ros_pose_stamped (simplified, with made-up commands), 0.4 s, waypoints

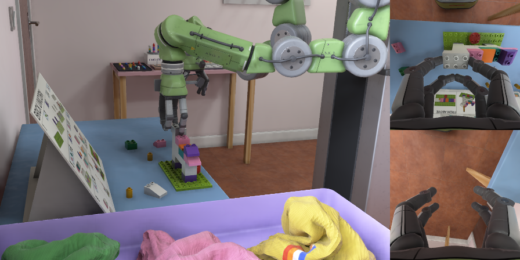R 261 -535 100, 0 0 -100, 98 17 0, 70, tips 18 -43 147, 18 44 147, -18 43 147, -18 -43 146. L 504 -21 121, 0 0 -100, 4 100 0, 40, tips 19 29 146, 18 -27 146, -18 -5 140, -18 5 140. Base. Camera 849 1069 460, -34 -90 -29, -94 35 3
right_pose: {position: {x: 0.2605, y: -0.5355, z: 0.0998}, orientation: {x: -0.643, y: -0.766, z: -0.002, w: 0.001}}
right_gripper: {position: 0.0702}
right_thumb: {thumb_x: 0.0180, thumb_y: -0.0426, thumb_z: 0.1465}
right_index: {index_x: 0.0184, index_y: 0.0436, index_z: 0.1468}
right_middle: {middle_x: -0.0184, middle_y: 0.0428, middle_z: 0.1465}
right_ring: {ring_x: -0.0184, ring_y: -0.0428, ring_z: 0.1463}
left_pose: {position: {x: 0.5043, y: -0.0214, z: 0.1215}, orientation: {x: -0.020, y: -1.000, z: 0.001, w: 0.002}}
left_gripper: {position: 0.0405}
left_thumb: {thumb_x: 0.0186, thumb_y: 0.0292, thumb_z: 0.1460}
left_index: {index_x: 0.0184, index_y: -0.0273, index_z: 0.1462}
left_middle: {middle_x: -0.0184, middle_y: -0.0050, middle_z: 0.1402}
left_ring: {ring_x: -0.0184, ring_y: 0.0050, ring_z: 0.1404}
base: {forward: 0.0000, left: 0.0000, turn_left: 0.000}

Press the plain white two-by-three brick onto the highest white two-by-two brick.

right_pose: {position: {x: 0.2613, y: -0.5355, z: 0.0996}, orientation: {x: -0.643, y: -0.766, z: -0.001, w: 0.001}}
right_gripper: {position: 0.0701}
right_thumb: {thumb_x: 0.0180, thumb_y: -0.0428, thumb_z: 0.1465}
right_index: {index_x: 0.0184, index_y: 0.0433, index_z: 0.1468}
right_ring: {ring_x: -0.0184, ring_y: -0.0426, ring_z: 0.1463}
left_pose: {position: {x: 0.5042, y: -0.0208, z: 0.1184}, orientation: {x: -0.020, y: -1.000, z: 0.001, w: 0.002}}
left_gripper: {position: 0.0448}
left_thumb: {thumb_x: 0.0187, thumb_y: 0.0319, thumb_z: 0.1460}
left_index: {index_x: 0.0184, index_y: -0.0298, index_z: 0.1465}
left_middle: {middle_x: -0.0184, middle_y: -0.0064, middle_z: 0.1407}
left_ring: {ring_x: -0.0184, ring_y: 0.0065, ring_z: 0.1409}
base: {forward: 0.0000, left: -0.0001, turn_left: 0.000}
